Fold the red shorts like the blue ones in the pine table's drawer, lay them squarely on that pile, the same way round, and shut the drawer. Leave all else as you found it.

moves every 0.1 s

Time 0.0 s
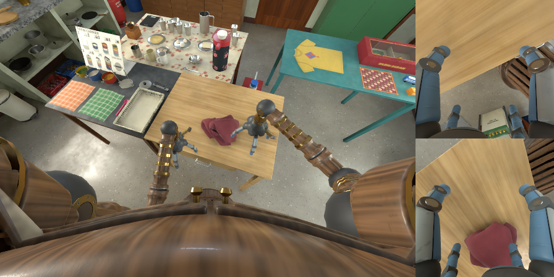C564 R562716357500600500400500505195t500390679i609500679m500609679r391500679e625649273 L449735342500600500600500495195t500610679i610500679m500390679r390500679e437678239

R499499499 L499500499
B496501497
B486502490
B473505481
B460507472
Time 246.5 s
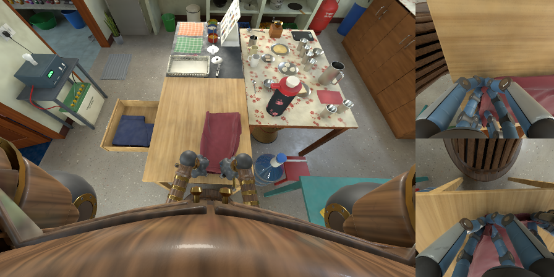C564 R524739308483598509434482573008t500493680i517500680m500520680r487500680e547668198 L486739311518598508433506574004t500510679i510501679m500486680r481500679e441669207

Rt500518487i468500480m500469481r530500481
Rt500521486i466500478m500468479r533500478
Rt500520487
hold
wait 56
R500498502 L499498502
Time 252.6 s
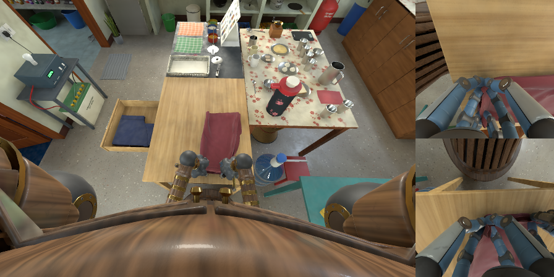C564 R524739308483598509434481573004t500494678i513501679m500517679r489500679e547668198 L487739311518598508433506574003t500510679i510501679m500487680r482500679e441669207

R500493503 L499493504
R501488505 L499487505
R501483507 L500483506t500484490i479499486m500525484r521500487e496503508
R501479507 L500480507t500489494i487499492m500517490r513500493e495504510
R500479506 L500479507t500487493i484499490m500520488r516500491
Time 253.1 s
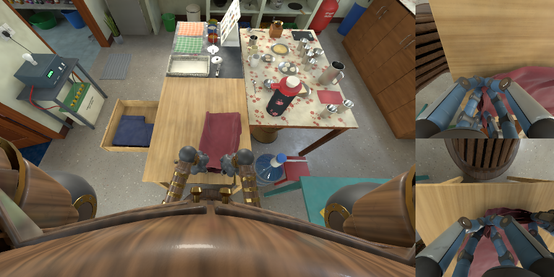C564 R524731311483598509434481573003t500494678i512501679m500517679r489500679e547669201 L487731314518598508433506574004t500510679i511501679m500486680r482500679e440671210

R500487504 L500487504t500488493i485499490m500519489r515500492
L500496501t500489494i486499492m500518490r513500493
hold
hold
hold
R500491504501500500500 L499491503501500500500
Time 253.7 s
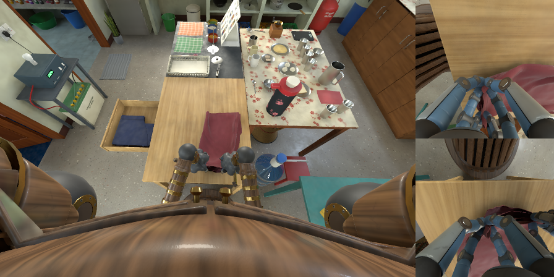C564 R524729312483598509434482573003t500494678i512501679m500517679r489500679e547670202 L487728315517598508433506574004t500510680i511501679m500486680r482500679e440671212

R500482508502500500500 L500482507502500500500
R500478511503500499500 L500478511503500500500
R501478512503500499500 L500477513503500500500
R501476516504501500500 L500477514503499500500
R501476518504501500500 L500476517504499500500
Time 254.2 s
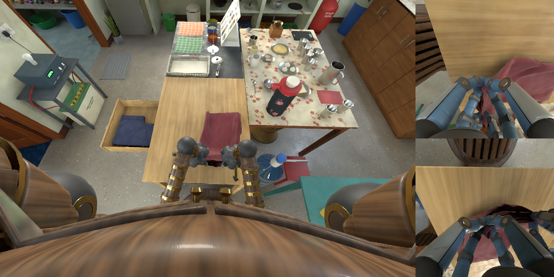C564 R524716319483597515434477572003t500494678i512501679m500517679r489500679e548672207 L487716322518598514432502573004t500510680i511501679m500486680r482500679e440673217

R501476521503500500500 L500476520504500500500
R501476523503500500500 L500476523504500500500
R502476527504500500500 L501477526504500500500
R501477529505500500500 L501477528504500500500t500488493i485499490m500519489r515500492
R501479531505501500500 L500478530504499500500t500486492i482499488m500522487r518500490
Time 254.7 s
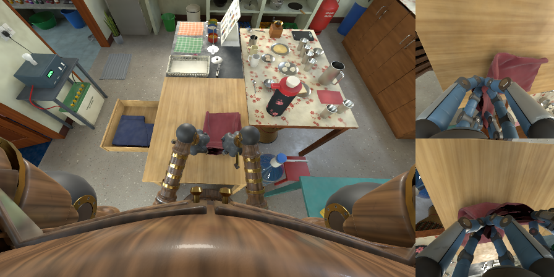C564 R525703334484596522434472570003t500494678i512501679m500517679r489500679e549676222 L487703336517596521432496573004t500510680i511501679m500486680r482500679e440676231

R501480533505501500500 L500480532505499500500t500484490i479499486m500525484r521500488
R502482535505500500500 L500482535505500499500t500486492i482499489m500522487r518500490
R502484537505500499500 L500484537505500499500t500484490i479499486m500525484r520500488
R502487540 L500487539t500482489i477499484m500527482r523500486
R502489541 L500489540502499500500t500480488i474499482m500530480r526501484
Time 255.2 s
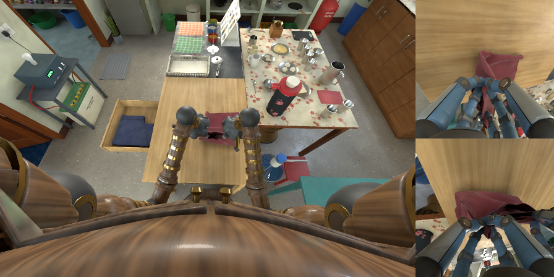C564 R526695353485595529434469569004t500494678i512501679m500517679r489500679e552678242 L488695355518595527432492573003t500510679i511501679m500486680r482499678e440678251

R502492542 L500492542t500478486i472499480m500533478r528501482
R502494543 L500494542
R502496544 L500496542t500479486
R502499544 L500499543
R502502543 L500502543
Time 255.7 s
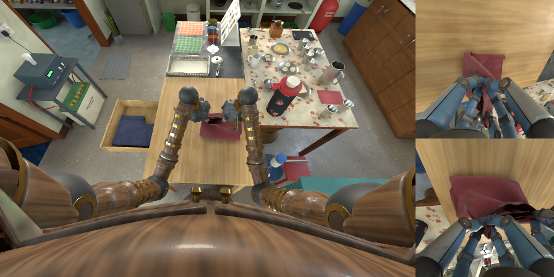C564 R527693379485595528434469569004t500494678i512501679m500517679r489500679e556675267 L489693380518594528431492572003t500509679i511500679m500486680r483499678e439675274

R503505543 L500505542
R503508542 L500508541500500500500e495489538
R502511541499500501500e508488537 L499511541498500500500e495487538
R502514539498500501500 L499514539498500500500
R503516538498500500500m500469480 L500516537498500500500
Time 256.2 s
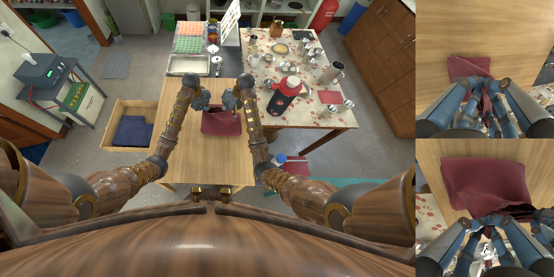C564 R528699402484595525434471569004t500494678i512501679m500517679r489500679e559669286 L490699403517595524432494573003t500509679i511500679m500486680r483499678e438668294

R503519535498500500500 L499519534498500500500
R503520533498500500500 L499521532498500499500
R502522530498500500500 L499523529498500500500
R502524528498500500500 L499523527498500500500
R503525525 L499524525498500500500
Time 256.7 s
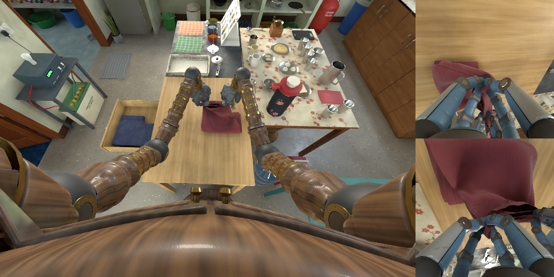C564 R528712419484597520434475571003t500494678i512501679m500517679r489500679e560660302 L490711420518597518432499574003t500509679i510500679m500486680r483499678e439660309

R503525523499501500500 L499526523499500500500
R502525520498500500500 L499526519499500500500
R502524518498500500500 L499525517499500500500
R502524515 L498523515499500500500
R502523513499500500500 L498523513499500500500
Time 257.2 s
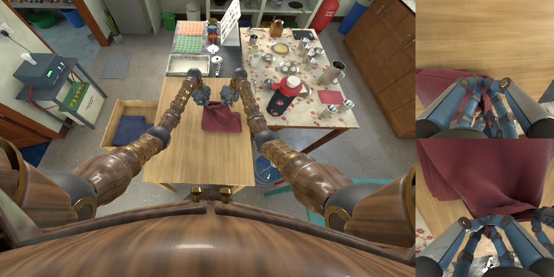C564 R529725430483597516434477572003t500494678i512501679m500517679r489500679e559652314 L491725430518597514433502574003t500509679i510500679m500486680r483499678e442651320

R502521510499500500500 L498522510499500500500i472500480
R502518509 L498519507499499500500
R502512504 L498511503
R502503500500500499500
R502500497
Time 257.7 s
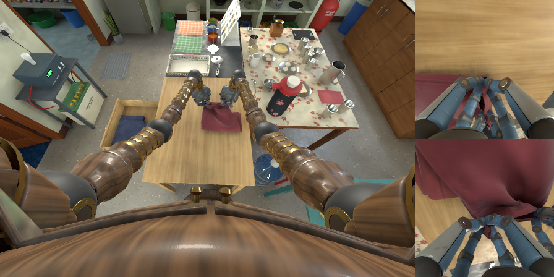C564 R529731434483598514434478572003t500494678i512501679m500517679r489500679e557646321 L491731433518597513432503573003t500509679i510500679m500486680r483499678e445646326

hold
hold
hold
hold
hold
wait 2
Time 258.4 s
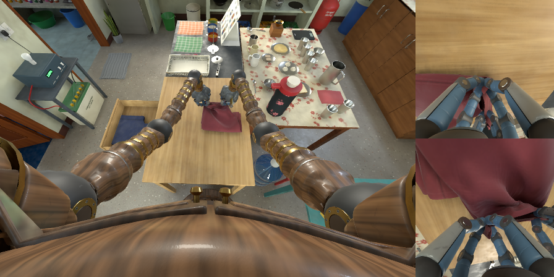C564 R529731434483598514434478572003t500494678i512501679m500517679r489500679e557646321 L491731434518597513432503573003t500509679i510500679m500486680r483499678e445646326

R502502502501500500500 L497503502501500501500
R504504506502501500500 L496504506502500501500
R505505508502501500500 L496505508502500500500
R506505507502500499500i470499480m499470481r531500479 L495506507502500500500m501532478
R505503504502500499500t500510492i480499486m499478486r521500485 L495503503t500488490i482500486m501523484r520501487
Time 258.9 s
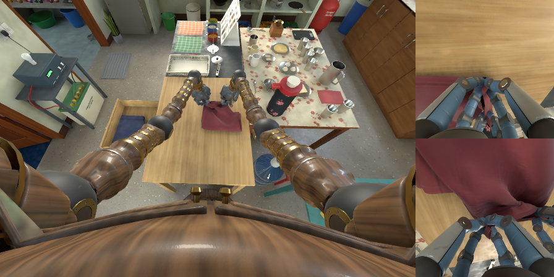C564 R530733438483597517434476571004t500494678i512501679m501517679r489501679e556642324 L491733437519597515432501574003t500509679i510500678m499486680r483499678e446643329

Rt500493499i498499495m499494495r502499495 L495502499t500505498i500500496m501504494r505501496
Rt500488499i511500499m499506499r488499499 Lt500513500i513500500m501491498r494501500
Rt500483502i513501501m498508500r486499500 Lt500516502i515500502m501489499r492501501
Ri513501501m498509501r486500501 Lt500513502i514500503m500489501r492501502
Ri507500501m499505501r493500501 Lt500505501i506500502m500494501r496501501
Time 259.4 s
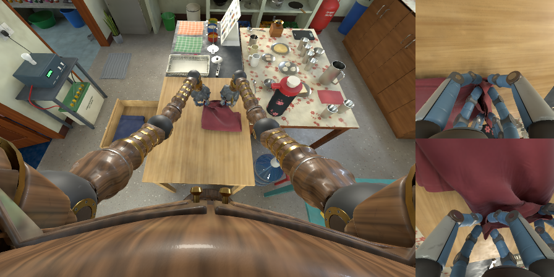C564 R531733438483597518434476571027t500477679i524500678m500524679r476500678e557643324 L490733438518597516432500574028t500524679i524500679m500476678r476500679e445643329

Ri501500500m500501500r499500500 Li501500500m500499500r499500500
R499499498t500497500i502500501m500502500r498500501 L501499498501500500500t500502500i502500500m500498500r498500500
R498498503503501500500t500493500i506500500m500506500r494500500 L503498503503500500500t500506500i506500500m500494500r494500500
R497498508506501500500 L503498508506499500500
R498498510507500500500i504500500 L502498512507499500500
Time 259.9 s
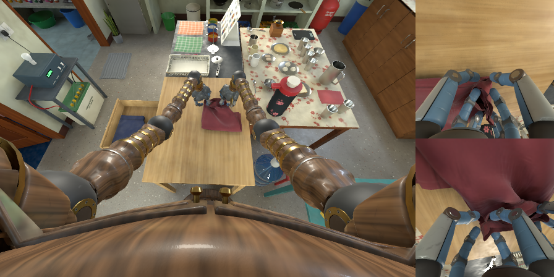C564 R530733440484596521435474571038t500471679i529500679m500529679r471500679e556643323 L491733440518596519432498573038t500529679i529500679m500472678r471500679e446643328

R499498512507500499500 L501499512507500500500
R500498513507501499500 L501497513507500500500
R500497512507501500500 L500497512507499500500
R501494510506501500500 L500494511506499500500
R501490509505501500500 L500490508505499500500
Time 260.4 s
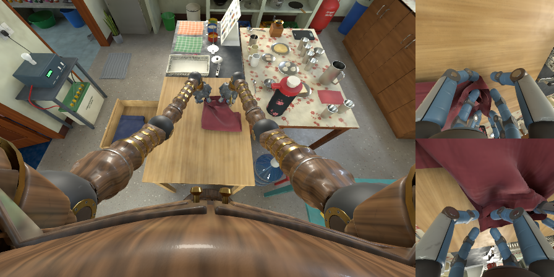C564 R530732448485593533435465568044t500469679i531500679m500532679r468500678e556643323 L491732448518593532431489572043t500531679i532500679m500469679r468500679e446643328

R500481506504500500500 L500481505504500500500
R500473501503500500500 L499474501503500500500
R500466495502500499500 L499466496
R499464492 L500464492501500500500
R500476493500500500500 L500476493
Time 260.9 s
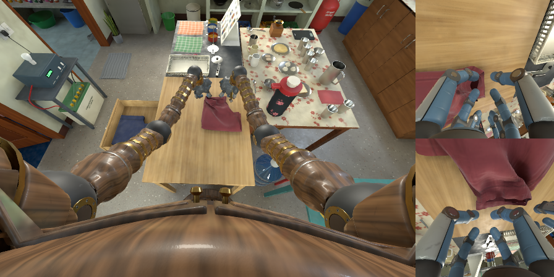C564 R530720449486591538435463566044t500469679i531500679m500532679r468500678e558648318 L491719449518591536431485571043t500531679i532500679m500468679r468500679e443647324

hold
hold
hold
hold
hold
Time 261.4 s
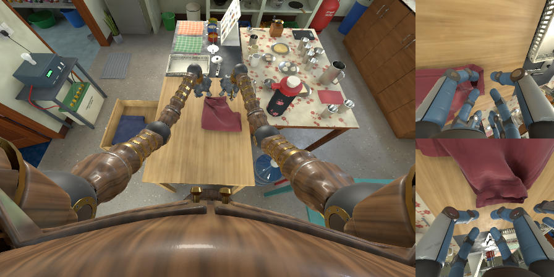C564 R530716448485592537435463566044t500469679i531500679m500532679r468500678e558648318 L491716448518592536431485571043t500531679i532500679m500468679r468500679e442648324

R499497497 L500497498
L500497498
R500498498
hold
hold
hold
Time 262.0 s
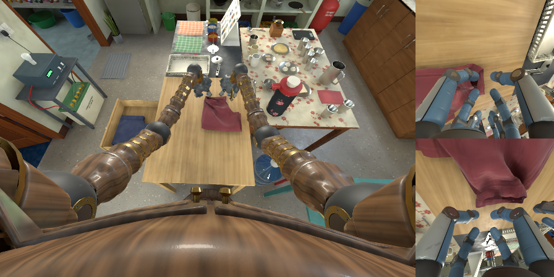C564 R530715448485592538435463566044t500469679i531500679m500532679r468500678e558648318 L491715448518591536431485571043t500531679i532500679m500468679r468500679e442648324

R499513500498500500500t500494500i506500500m500505500r495500500 L498512499497500500500t500501500i501500500m500499500r499500500
R499526501495500500500t500492500i508500500m500508500r492500500 L497526499495500500500
R499529502493499501500t500493500 L497529501494501500500
R499524502494499501500 L497526501494501500500
R500520500495500500500 L498520500494500500500
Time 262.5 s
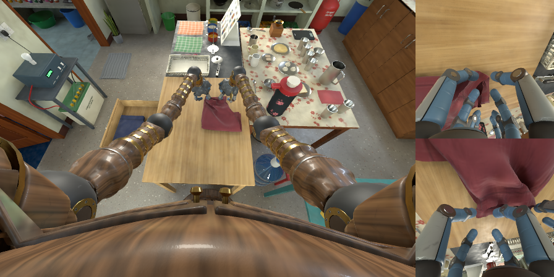C564 R530728449484594529435468569059t500461679i539500679m500539679r461500678e555640326 L490728449518594528432491573045t500532679i532500679m500468679r468500679e446640331

R500516498495500500500 L499517497495500500500
R500512497 L499513497
R499510496 L500511497
R499509495 L499509497500500500500
R500504496e487464521 L499506497
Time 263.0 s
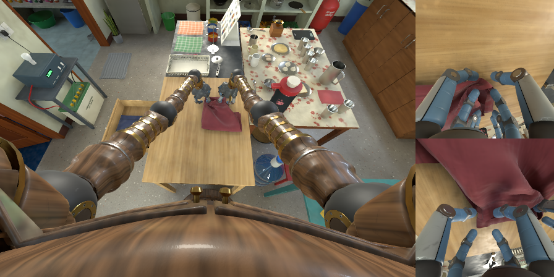C564 R529736450484596525435471570060t500460679i539500679m500540679r460500678e551627336 L490737449518596523432495573045t500532679i532500679m500468679r468500679e452630338

R501501495 Le511480511
Li501500500
Rt500498501 L499499494
Rt500497501 Lm500499500
hold
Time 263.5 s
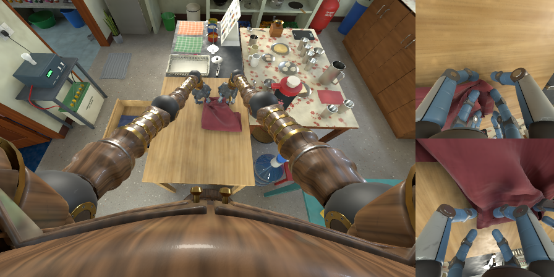C564 R530737450484596525435471570058t500462678i539500679m500540679r460500678e549621339 L490738450518596523432495573045t500532679i532500678m500468679r468500679e454626340

Rt500497501
Rt500496501 Li502500501
Lm501499501
Rt500503501i495500500m500495500r504500500 Lt500494500i496500501m500504501r506500500
R501499492t500503501 Li496500500m500505500
Rt500503501m500495500r504500500 L499498495t500494499i495500500m500506499
R500499493t500504500i495500500m500495500r504500500 Lt500494500i495500500m500506500r506500500
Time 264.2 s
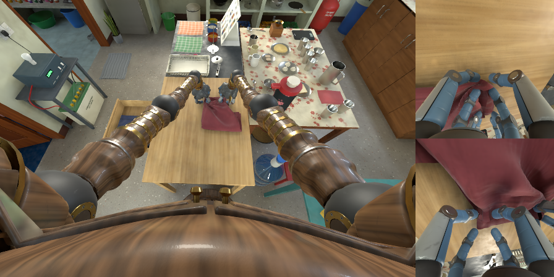C564 R530737450484596525434471570050t500466679i535500679m500535679r464500679e549623338 L490738449518596523432495573034t500526679i527500679m500472679r473500679e454626340

Rt500504500i495500500m500495500r504500500 Lt500494500i495500500m500505500r506500500
Rt500504500i495500500m500495500r504500500 L499497495t500495500i495500500m500505500r506500500
Rt500504501i495500500m500494500r504500501 Lt500494500i495500500m500506500r506500500
Rt500504501i495500500m500494500r504500501 Lt500495500i495500500m500506500r506500500
Rt500504501i495500500m500494500r505500500 Lt500495500i495500500m501507499r507500499
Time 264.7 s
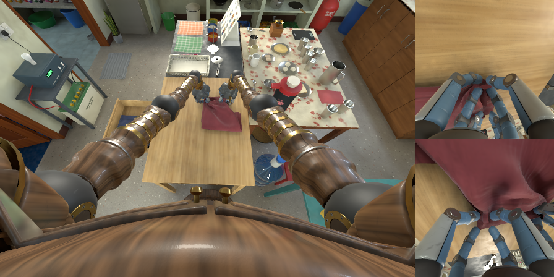C564 R530738450484596525435471570035t500473679i528500679m500527679r470500680e549623338 L490738449518596523432495573019t500517679i520500679m499478680r481500680e454626340

Rt500505500i494500500m500494500r506500500 Lt500494500i495500500m501507499r507500499
Rt500506500i494500500m500494500r506500500 Lt500494500i494500500m500507499r507500499
Rt500506500i494499500m500494500r506500500 Lt500494499i494500499m500507499r506500499
Rt500506499i493499499m500494499r507500499 Lt500493499i494500499m500508499r507500499
Rt500506499i493499499m500494499r507500499 Lt500493498i493500499m501504498r504501498
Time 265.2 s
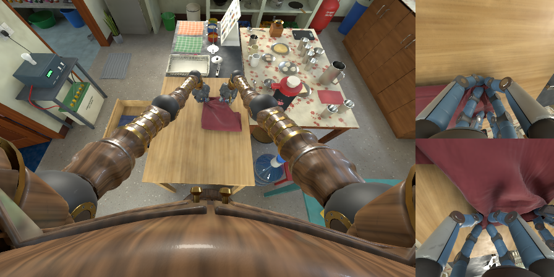C564 R530738450484596525435471570020t500479679i522501680m500519679r478500679e549623338 L490738449518596523432495573009t500512680i515500680m499483681r485499681e454626340

Rt500506499i493499499m500494499r506500499 Lt500497498
Rt500506500i493499499m500495500r505500500 Li493500499
Rt500506500i493499499m500495500r505500500 Li491500500
Rt500506500i492499499m500495500r505500500 Li491499500
Rt500507499i492499499m500494500r506500500 Li490499498
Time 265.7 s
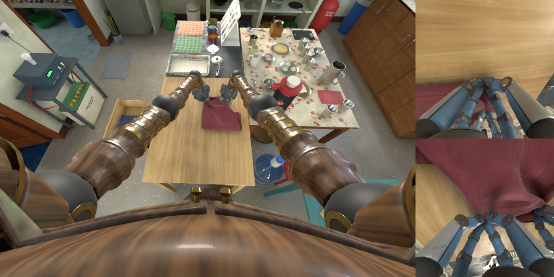C564 R530738450484596525435471570006t500486681i517502681m500512680r485500680e549624338 L490738450518596523432495573011t500513680i510500683m499482680r485499681e454626341

Ri496498498m500494500r506500500 Lt500490495i485499490m501514493r514501493
Rt500503498i497498497m500492501r507500499 Lt500482490i475500481m501525486r525501485
Rm500490499r510500500 Lt500477485i467500473m501533478r533501477
Rr511500499 Lr532501478
Rt500504498i495498498m499493497r512501497 Li467499475
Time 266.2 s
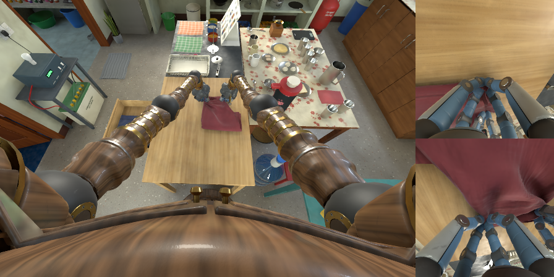C564 R530738450484596525435471570003t500487680i517502681m502509683r489499684e549623338 L490738449518596523432495573007t500511679i509501681m499484679r487499680e454626340

Rt500511494i485498492m498482490r517501488
Rt500518489i474498484m498470482r527502479
Rt500524485i466498478m498463475r535502472
Rm498464475
Ri468499479r534503475
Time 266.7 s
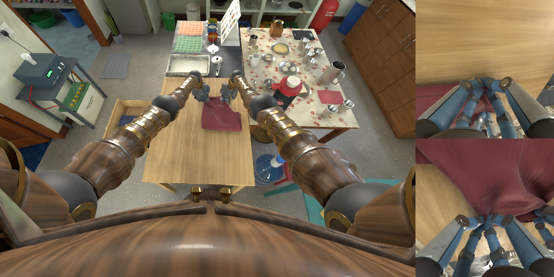C564 R530738450484596525435471570000t500487680i515501680m502506682r490498681e549624338 L490738450518596523432495573007t500511679i509501681m499484679r487499680e454626340

R500498494e496487508
Re495485508 L499498494
Re499496502 L499499494
R500498493 L499499495
R500498493
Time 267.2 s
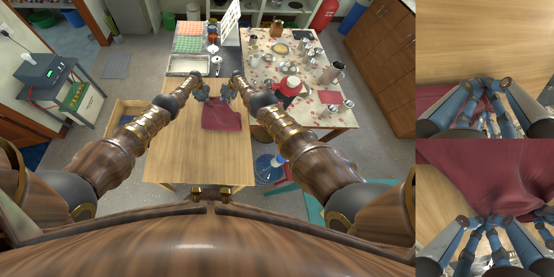C564 R529738450484596525435471570000t500489679i515503680m502508683r491499681e548621340 L490738450518596523432495573007t500511679i509501681m499484679r487499680e455625341

L499499494e507487507
Le506488506
R500498494 L499500494
R499499493 L499500493e500502499
Le497508496
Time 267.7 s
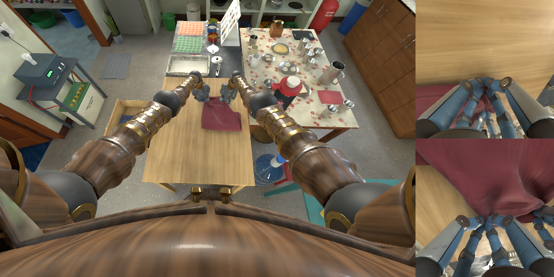C564 R529738450484596525435471570000t500489679i515503680m502508683r491499681e548622339 L491738450518596523432495573007t500511679i509501681m499484679r487499680e456622343

hold
R500500493 L499501493
Re502501500 Le501500500
R499500493
Re499496503 Lm501530480
